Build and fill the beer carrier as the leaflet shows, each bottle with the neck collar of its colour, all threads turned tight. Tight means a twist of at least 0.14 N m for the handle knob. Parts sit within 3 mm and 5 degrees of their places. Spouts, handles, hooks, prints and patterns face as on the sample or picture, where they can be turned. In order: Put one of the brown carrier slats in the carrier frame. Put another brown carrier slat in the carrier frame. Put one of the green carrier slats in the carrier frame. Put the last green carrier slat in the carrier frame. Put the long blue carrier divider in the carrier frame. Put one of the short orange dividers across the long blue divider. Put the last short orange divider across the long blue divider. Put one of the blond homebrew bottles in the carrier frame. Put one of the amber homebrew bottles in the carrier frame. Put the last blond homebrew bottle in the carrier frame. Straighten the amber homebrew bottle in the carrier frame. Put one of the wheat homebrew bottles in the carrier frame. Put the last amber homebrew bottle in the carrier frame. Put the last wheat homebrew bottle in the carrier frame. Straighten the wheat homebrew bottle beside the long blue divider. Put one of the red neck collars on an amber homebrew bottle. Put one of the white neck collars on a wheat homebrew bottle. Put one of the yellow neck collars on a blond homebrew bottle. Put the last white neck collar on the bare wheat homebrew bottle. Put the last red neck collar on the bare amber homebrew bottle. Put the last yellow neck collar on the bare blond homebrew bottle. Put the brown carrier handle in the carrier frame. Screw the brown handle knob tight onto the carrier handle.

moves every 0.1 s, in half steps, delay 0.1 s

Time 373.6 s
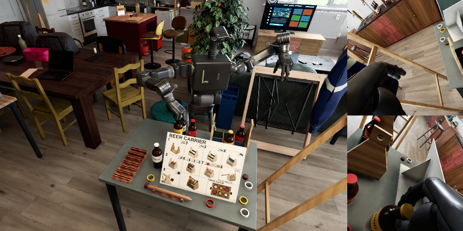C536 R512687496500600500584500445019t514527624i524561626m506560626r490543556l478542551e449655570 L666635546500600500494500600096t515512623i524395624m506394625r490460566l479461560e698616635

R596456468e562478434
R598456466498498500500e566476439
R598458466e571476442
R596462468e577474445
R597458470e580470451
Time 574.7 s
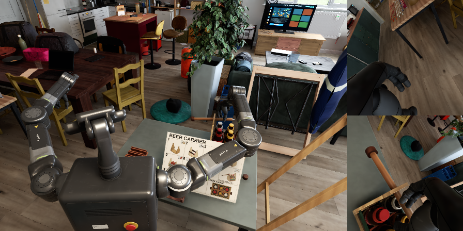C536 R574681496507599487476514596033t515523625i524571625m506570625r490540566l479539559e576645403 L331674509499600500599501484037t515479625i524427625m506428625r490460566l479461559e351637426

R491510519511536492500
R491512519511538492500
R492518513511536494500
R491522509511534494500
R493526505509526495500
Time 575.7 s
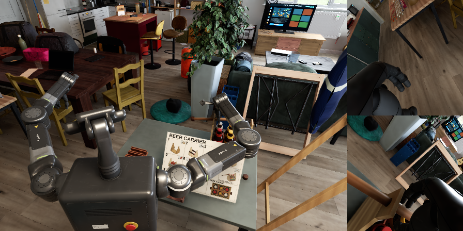C536 R572690503513599497524500597033t515523625i524571625m506570625r490540566l479539559e576647403 L331674509499600500599501484037t515479625i524427625m506428625r490460566l479461559e351637426

hold
hold
R498496498
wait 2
R496494499499502496500t500507500i500496501m500495500
R494492501499502492500
Ri500495500m500495500
Rt500506500i500493500m500495500
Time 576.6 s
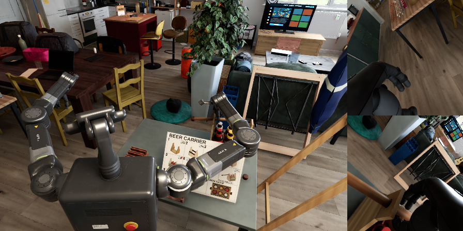C536 R571689503516599496524500597023t515528625i524568626m506566626r490540566l479539559e576646404 L331674509499600500599501484037t515479625i524427625m506428625r490460566l479461559e351637426

Rt500505500i500493500m500495500
Rt500505500i500494500m500495500
Rt500501499i500493499m500499499
Rt500508497i499495498m500497498r500500499
Rt501516495i499493497m500494497r500500497l500500498
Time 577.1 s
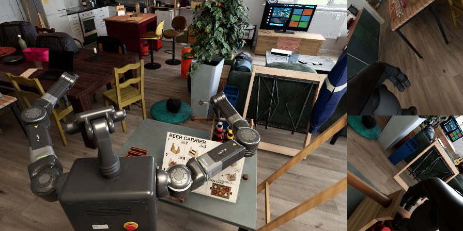C536 R571689503516599496524500597015t515531625i524561626m506562626r490540566l479539559e576646404 L331674509499600500599501484037t515479625i524427625m506428625r490460566l479461559e351637426

Rt502522493i498491497m500492497l501500497
R503498494501500504500i498491497r500500497
R507498495503500508500t502519493r500500497l501501497
R511502494502500512500i498490496m499491496
R513502494504500515500r500500497l500500498
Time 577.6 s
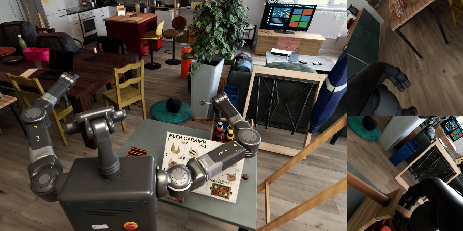C536 R572689503512599497524500597013t515534624i524561626m506561625r491540562l479540556e576646403 L331674509499600500599501484037t515479625i524427625m506428625r490460566l479461559e351637426

R515504492504502517500r500500497l500500498
R520502491504502515500
R536500487503500510500m500492497r499501497l500501498
R555498484501500506500e509502483
R563498481e507496483
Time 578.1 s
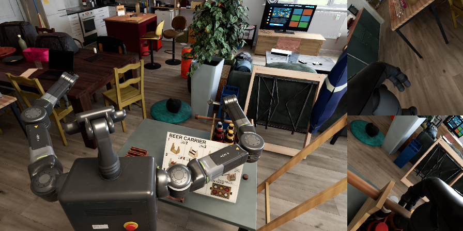C536 R577690501501600499525500597013t515533624i524561625m506561625r491540558l479540553e579649399 L331674509499600500599501484037t515479625i524427625m506428625r490460566l479461559e351637426

R561498481r500501499l500501499e506498485
R553498483e505508491
R536494489e503506496
R517496492r500502499l500500499e501500496
R505496497
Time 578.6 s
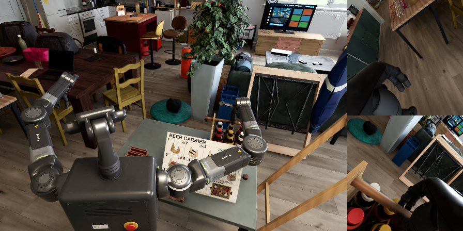C536 R592691497500600499525501597013t515534624i524561625m506561625r490541557l478542552e580649396 L331674509499600500599501484037t515479625i524427625m506428625r490460566l479461559e351637426

hold
hold
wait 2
R507496495
R515496494
R521496493
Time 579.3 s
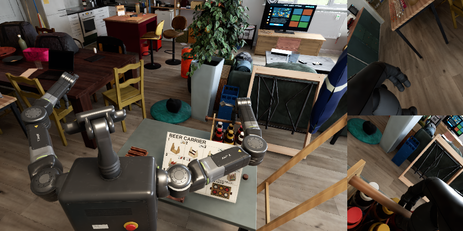C536 R593690497500600500525500597013t515534624i524561625m506561625r490543556l478542551e580649396 L331674509499600500599501484037t515479625i524427625m506428625r490460566l479461559e351637426

R519496493
hold
hold
hold
R498496498
hold
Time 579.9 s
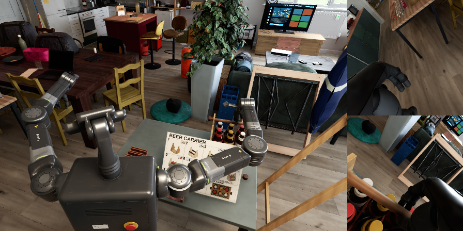C536 R597690496500600500525500597013t515534624i524561625m506561625r490543556l478542551e581649395 L331674509499600500599501484037t515479625i524427625m506428625r490460566l479461559e351637426

hold
R500494498
hold
R501496496
R501496496
R503496496
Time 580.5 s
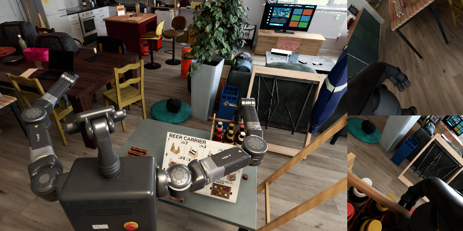C536 R598690496500600500525501597013t515534624i524561625m506561625r490543556l478542551e581649395 L331674509499600500599501484037t515479625i524427625m506428625r490460566l479461559e351637426

R503496496
R503496496
R503496496
hold
hold
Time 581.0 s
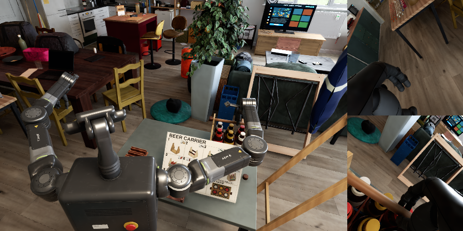C536 R599690496500600500525500597013t515534624i524561625m506561625r490543556l478542551e581649395 L331674509499600500599501484037t515479625i524427625m506428625r490460566l479461559e351637426

hold
R505496497
R511496496
hold
R501498496
hold
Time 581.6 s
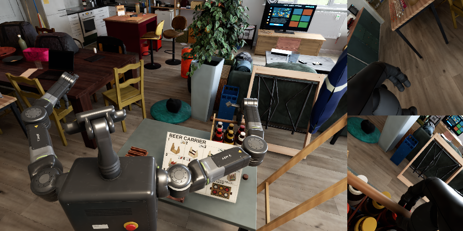C536 R601690495500600500525500597013t515534624i524561625m506561625r490543556l478542551e581649395 L331674509499600500599501484037t515479625i524427625m506428625r490460566l479461559e351637426

hold
Rt501514496i499492498m500494498 L505498491500506500500
Rt500505499i500497499m500498499 L517498480500516500500
Rt500499500i500501500m500501500 L531496468500526500500
Rt500499500 L543496458500532500500
Rt500499500i500502500m500502500 L552496451500536498500
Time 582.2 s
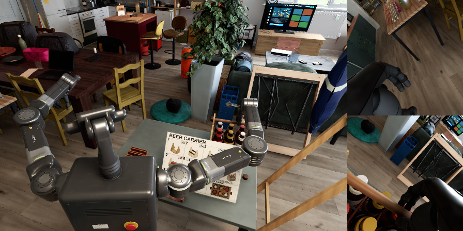C536 R600690495500600500525501597015t515532625i524562626m506562625r490543556l478542551e581649395 L335674506499600500597501474037t515479625i524427625m506428625r490460566l479461559e345637422

R498492498t500498500i500502500m500502500 L556496450500538498500e454496455
R498478498t500494500i500506500m500506500r500499501l500499501 L556498452498540498500e462496458
R492460497t500492500i500507500m500507500r500499502 L556498452498540500500
R467454489502496500500m500505500r500498506l501498505 L553496453500540498500
R436458481500492500500r500499504l501499504 L553496453500538498500
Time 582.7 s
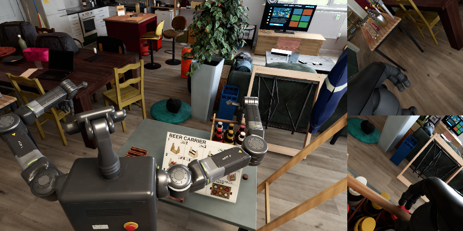C536 R600687495500600500525500597026t515527625i524568626m506568625r490542557l478541551e580649395 L349674494499600500582501443037t515479625i524427625m506428625r490460566l479461559e333636410

R411468471500492500500r500497504 L554496451498538500500
R397478469500490500500r500498503l500500505 L556496450498540500500
R396486467500490500500r500499503 L554496449498540498500
R396486467500490500500r500500502e505496480 L554496451500538498500
R394486466500492500500r500500502 L553496453500538500500e485498476
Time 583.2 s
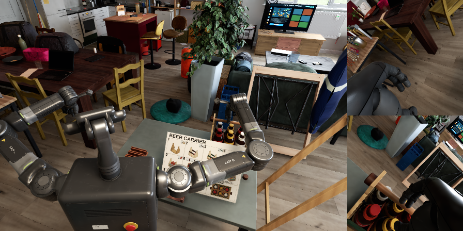C536 R581680490500600500518500598032t515523625i524570626m506570625r490539563l478539557e583649389 L363673482499600500560501420037t515479625i524427625m506428625r490460566l479461559e326638402

R396486467500492500500r500500502 L553498455498538500500e489498480
R394488466498492502500r500501501 L555496454498540498500e489500480
R395488469498490502500r500501501 L556498452500540498500
R395486471500490502500 L553496453500538500500
R395488469500490500500 L549498457498534500500
